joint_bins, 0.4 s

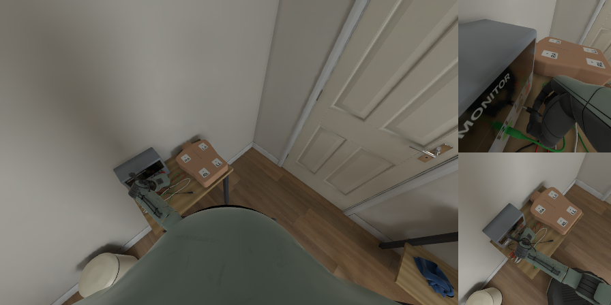R joints -52 22 64 -31 -71 116, 543 433 37, 19 43 -88, 66 -72 -21, 0, tips 23 44 129, 26 68 131, 8 55 75, -14 53 67. Torso joints 747. Base. Camera 103 -2 939, 60 -2 -80, -3 -100 0

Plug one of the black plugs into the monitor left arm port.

129 133 120 129 130 128 0 128 128 128 128 128 128 128 128 128 128 128 128 128 128 128 128
